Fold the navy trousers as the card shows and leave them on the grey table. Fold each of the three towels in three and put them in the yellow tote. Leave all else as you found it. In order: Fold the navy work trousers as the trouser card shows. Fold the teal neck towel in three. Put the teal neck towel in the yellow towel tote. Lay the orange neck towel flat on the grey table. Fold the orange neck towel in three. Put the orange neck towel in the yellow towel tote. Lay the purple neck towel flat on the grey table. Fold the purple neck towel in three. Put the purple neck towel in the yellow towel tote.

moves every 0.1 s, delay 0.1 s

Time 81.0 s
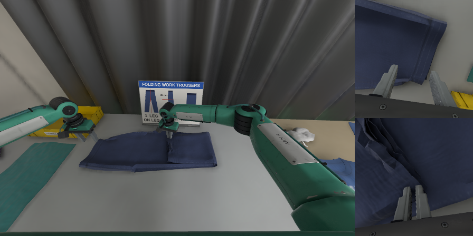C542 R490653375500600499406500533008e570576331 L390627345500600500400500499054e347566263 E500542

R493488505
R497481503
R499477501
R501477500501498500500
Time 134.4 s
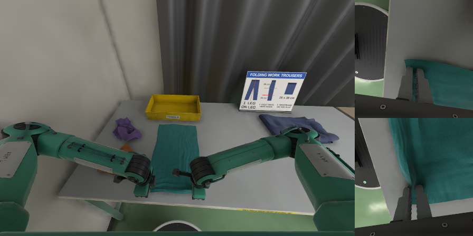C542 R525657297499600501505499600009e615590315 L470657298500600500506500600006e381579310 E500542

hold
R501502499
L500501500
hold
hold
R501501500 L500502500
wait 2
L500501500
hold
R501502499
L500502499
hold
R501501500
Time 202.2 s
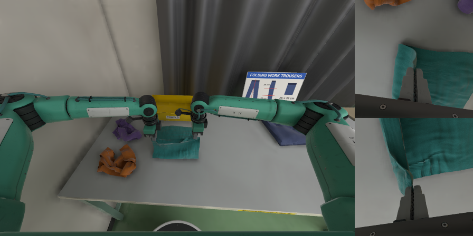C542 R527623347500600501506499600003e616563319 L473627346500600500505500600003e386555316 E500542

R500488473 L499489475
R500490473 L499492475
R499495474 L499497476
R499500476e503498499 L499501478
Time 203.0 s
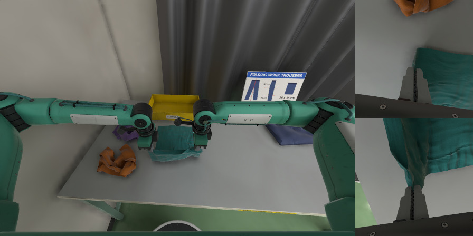C542 R527620327500600500506500600003e619562318 L472625328500600500505500600003e382554313 E500542

R500508492 L500507492
R500505495 L500505494
R500502497
hold
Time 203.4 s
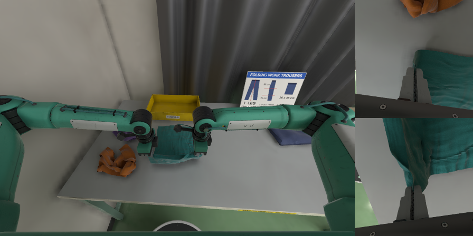C542 R527624325500600500506500600003e619564318 L472629326500600500505500600003e382556313 E500542

L500499499
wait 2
R500501498
R500502498 L500500499
R500504497
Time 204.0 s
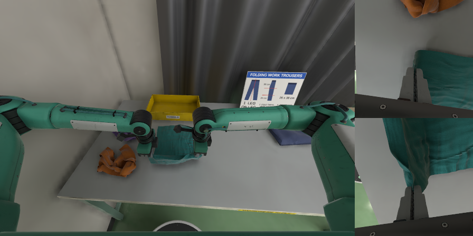C542 R527624324500600500506500600003e619564318 L472629326500600500505500600003e382556313 E500542

R500505497 L500500498
R500507497 L500500498
R500509497 L500501498
R500510497 L500502498
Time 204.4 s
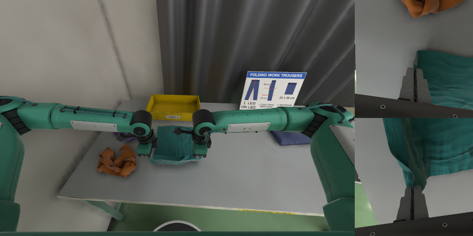C542 R527628323500600500506500600003e618566318 L472629325500600500505500600003e382556313 E500542

R500511498 L500503499
R500511499 L500503500
R500510501 L500504501
R501508505 L501505504501501500500
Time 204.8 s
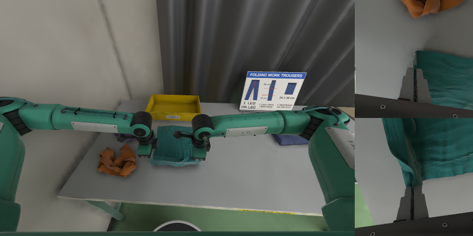C542 R527632323500600500506500600003e618569318 L472631325500600500505500600003e382557313 E500542

R501508509 L501506508
R501507513500500501500 L501507512500500500500
R501507515 L501508515
R501506517500500500500 L501508517
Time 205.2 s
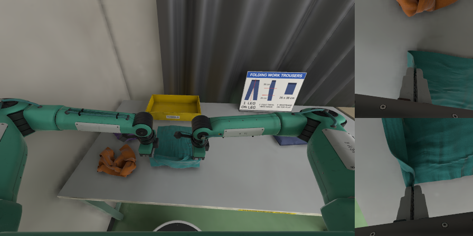C542 R527636328499600500506500600003e618571318 L472634330500600500506500600003e384559314 E500542

R501507518 L501509518
R501507518 L501510518
R501507518 L501510517e508503505
R501508516 L501510515
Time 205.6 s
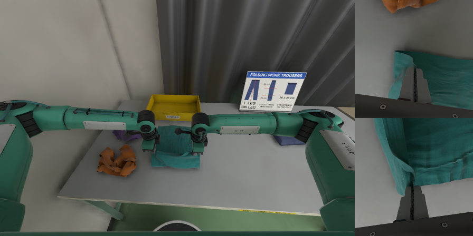C542 R527639336500600500505500600003e617572318 L473638338500600500505500600003e386561315 E500542

R501509514 L501510514
R501510512 L501511512
R500511512 L501512512
R500512512 L501512512
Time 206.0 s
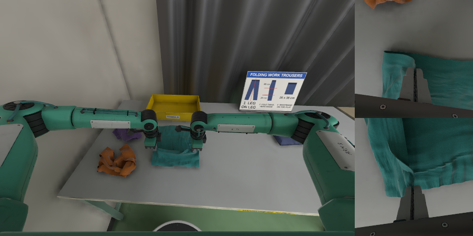C542 R528643342500600500505500600003e616574319 L473643344500600500506500600003e388564317 E500542

R500512512 L501512512
R501513511 L501513511
R501513510 L501514510
R501512509e494503502 L501512508
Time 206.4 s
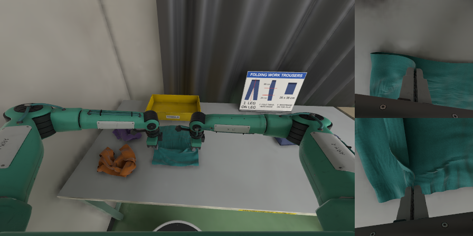C542 R528649348500600500505500600003e614577319 L473649349500600500506500600003e391567318 E500542

R500511507 L500510507
R500509505 L500509506
R500507504 L500507504
R500504503 L500504503
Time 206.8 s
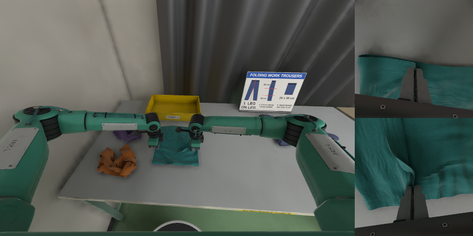C542 R528655351500600500505500600003e612579319 L473655353500600500506500600003e392570319 E500542

R500502501500500500513 L500503501500500500513
R500501500
hold
hold
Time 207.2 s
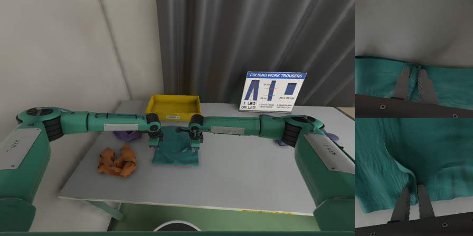C542 R528656352500600500505500600016e612579320 L473656353500600500506500600016e393570319 E500542

R501498499500500500510 L500499499500500500510
hold
hold
R500498499 L500498499
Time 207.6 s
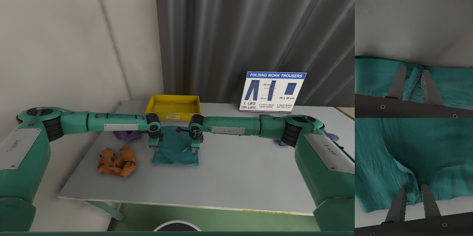C542 R528656352500600500505500600026e612579319 L473656354500600500506500600026e393570319 E500542

R500496500 L500495500
R500491500 L500491500
R500487501 L501487501
R500481505 L501481505
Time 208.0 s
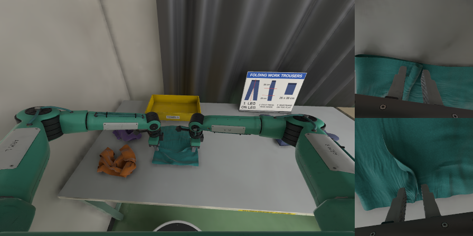C542 R528653353500600500505500600026e612578320 L473653354500600500506500600026e392569319 E500542

R501478510500500500505 L501477509501500500505
R502480516 L501480515e505488504
R501485521500500500509 L501485521500500500505
R501488528 L501488527
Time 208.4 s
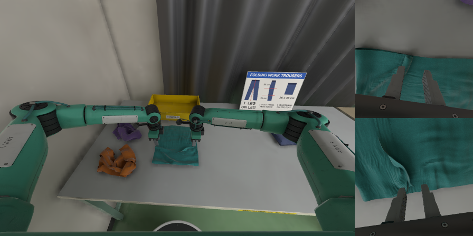C542 R528643361500600500505500600026e611573321 L474643362500600500505500600034e394564320 E500542

R502491532500500500513 L501490531500500500505
R502494532 L501492532
R502495532 L501495532
R502498531 L500499531
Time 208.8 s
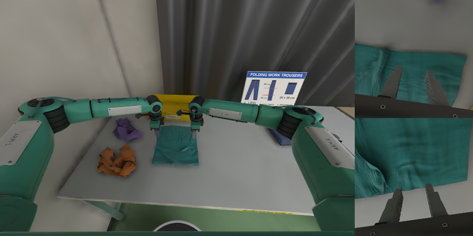C542 R529641373500600499505501600039e606572323 L474641375500600500506500600039e400564323 E500542

R502501530501500500505 L500501530500500500504e518503507
R502505529 L500504528e521503508
R502507526 L500506526
R502507520 L500507519
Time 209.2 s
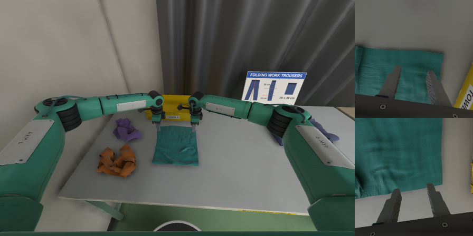C542 R530645387499600500505500600044e599574326 L474644388500600500506500600043e407566326 E500542

R502505512 L500505512
R500501505 L500501506
hold
hold
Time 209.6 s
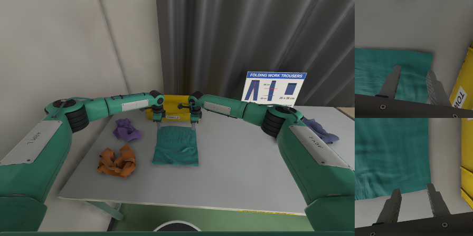C542 R530646390500600500505500600044e597575326 L474645391500600500506500600043e410568326 E500542

R501499499
hold
hold
R500499499500502500500 L500499499500498500500
R501499500500505500500 L499499499500495500500
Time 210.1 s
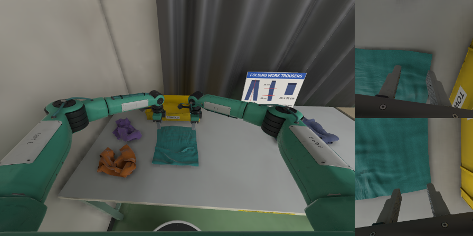C542 R531646390500600500507500600044e597574326 L474645391500600500505500600043e410568326 E500542

R502500501500508500500 L498500500500490500500
R503500501500512500497 L498501501500487500500
R503501502500514500500 L498501502500485500500
R503502502500516499500 L498502502501483500497
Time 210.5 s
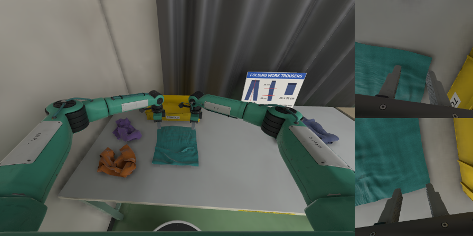C542 R532646391499600500523500597041e597575326 L473646392500600500487500599043e410569326 E500542

R503502502500516499500 L498503502501483500500
R502503503500516500500 L498504502500483500500e506502502
R502504503500516500500 L499505503500483500500
R502505503500516500497 L499505503500483500500
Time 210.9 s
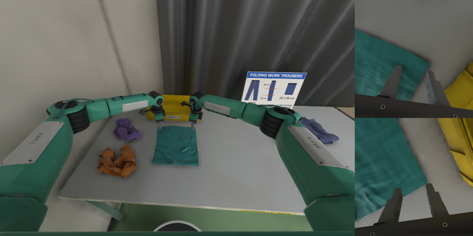C542 R533648393500600499548501588041e596576326 L472648393500600500459500591040e411569327 E500542

R501506503501516500500 L500507502500483500500
R500508503501515499500 L500508502500483500497
R500511502500514499500 L500511503500484500497
R500513502500513500500 L500513503500486500500
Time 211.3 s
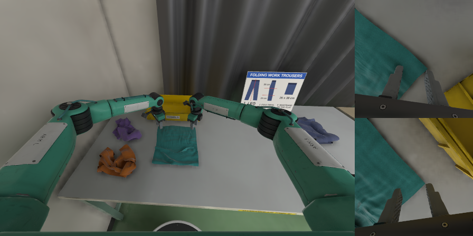C542 R533652394501600499565500576039e594578327 L472652395500600500440500580037e413572327 E500542

R501511502500510500500 L500512501500490500500
R500507501500506500500 L500508500501493500500
R500503499501503500500 L499503500
hold
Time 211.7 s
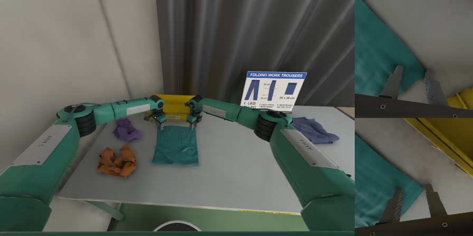C542 R533656395500600500572500569038e593580326 L472656396500600501431499573037e414574327 E500542

R500499499 L500499499
hold
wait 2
R500500498 L500500498
R500502498 L500502498
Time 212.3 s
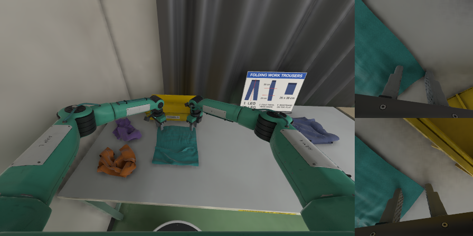C542 R533656395500600500572500569038e593580326 L472656396500600501431499573037e414574327 E500542

R500503499 L500503499
R500503500 L500503499
R500503499 L500503499
L500504499
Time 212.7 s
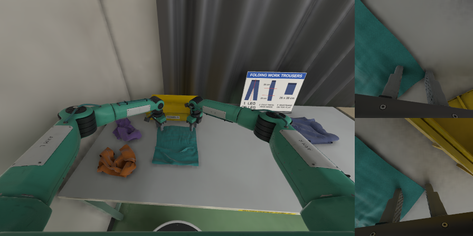C542 R533657396500600500572500569038e592581327 L472657396500600501431499573037e415575327 E500542

hold
L500504499
hold
R500504499
L500504499500500500500
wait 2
R500503499500500500497 L500504499500500500497
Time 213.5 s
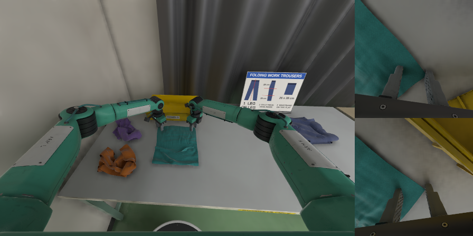C542 R533657396500600500572500569038e592581327 L472657396500600500431500573037e415576328 E500542

R499503499 L501504498
R499503498500500500495 L501503498500500500495
L501503498
R499503498499500500496 L501504498500500500496
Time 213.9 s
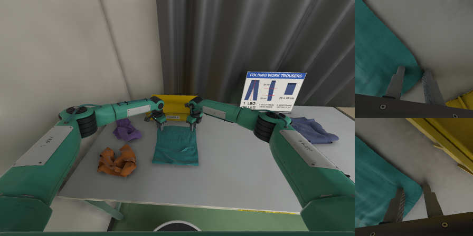C542 R533657396500600500572500569031e592581327 L472657396500600500431500572031e415576328 E500542

R498503497 L502503497
R498503497500500500496 L502503497500500500496
R498503497
R498503497500500500496 L502504497500501500496
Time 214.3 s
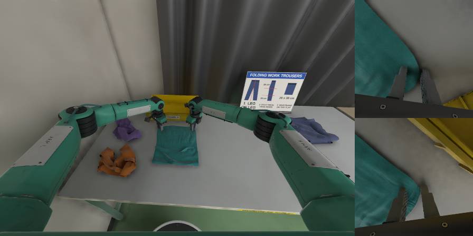C542 R532657395500600500572500569020e592581327 L473657395500600500431500572020e415576327 E500542

hold
R498503497500500500496 L502503497500500500496
hold
R498503497499500500496 L501503497500500500496
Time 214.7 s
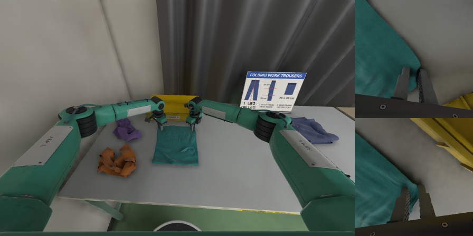C542 R532657394500600500573500569012e593581327 L473657395500600501431500573012e415575327 E500542

L502504497
R498503497500500500497 L501504497500500500497
R498503496 L502503496
R498503497499500500497 L501503497500500500497
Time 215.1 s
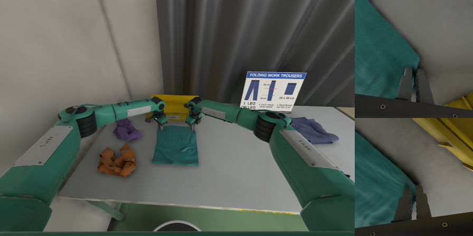C542 R531657394500600501573500569008e593581327 L474657394500600501431499572007e414575327 E500542

R498503496 L502504497
R498503496 L501504497
R498503496 L501503496
hold
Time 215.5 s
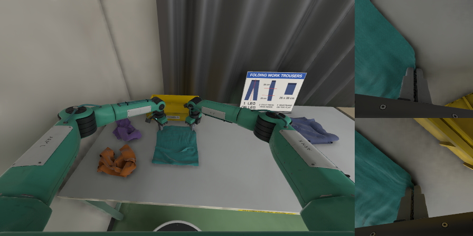C542 R531657394500600500573500568002e592581327 L474657394500600501431499572003e414575327 E500542

hold
L501504497
hold
R498504497
L501503497
R498503497
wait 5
R498503497500499500500
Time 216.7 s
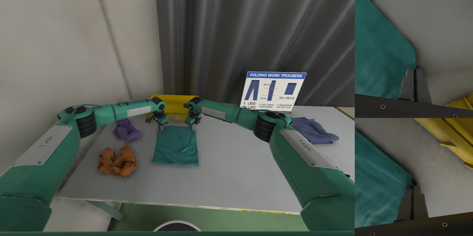C542 R531657394501600500573500568002e592581327 L474657394500600501431499572003e414575327 E500542

L501503497499501500500
hold
R498502497499499501500 L501502496
R498501496499498501500 L501501496499501499500
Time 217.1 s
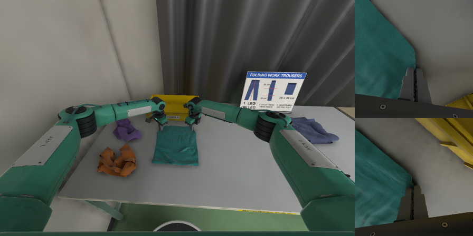C542 R531657393500600500572500569002e592581327 L474657394500600501432499573003e414575327 E500542

L501500496499502499500
R499500496500498500500 L501499496499502500500
R499498496500497500500 L501498496500502500500
R499496496500497500500 L501496497500503500500
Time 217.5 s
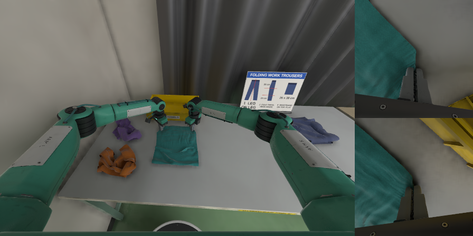C542 R531656392500600500570500571002e593581326 L475657392500600500434500575003e414575327 E500542

R499495496500497500500 L500495496500503500500
R500494495500497500500 L500494495499504500500
R500493494500496500500 L500493495499504500500
R500492494500495500500 L501492494500504500500
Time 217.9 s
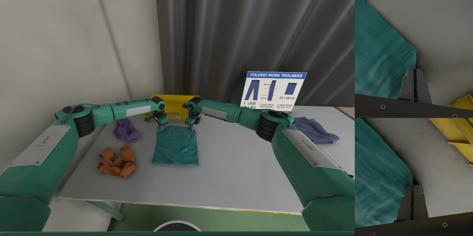C542 R530654390500600500566500575002e595580326 L475654391500600499438501579003e413574327 E500542

R499491492500493500500 L500490492500507500500
R499489491500491500500 L500488491500510500500
R499486489500489500500 L500486490500512500500
R500484487500489500500 L499485488500512500500
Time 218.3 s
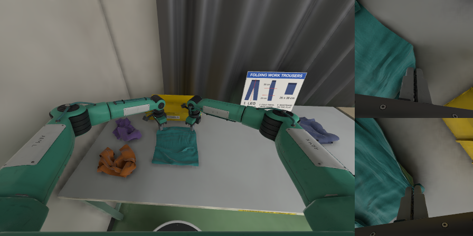C542 R530650387500600500556500583002e598577326 L475650388500600499449501586003e410572326 E500542

R500483485499489500500 L499484486500512499500
R500483484499489500500 L500483484499512499500
R500482483500489500500 L499482483500511500500e493489499
R500482482500489501500 L500482483500511500500
